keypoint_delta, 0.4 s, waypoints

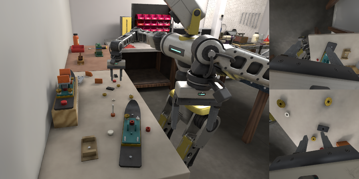R -102 437 1091, 0 100 -1, -100 0 -8, 44. L 169 297 417, 0 100 0, -100 0 1, 88. Base. Camera 514, 1 42 91, 100 -3 0

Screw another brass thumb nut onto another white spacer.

R509540544499500504499499497 L500500500 B500500500
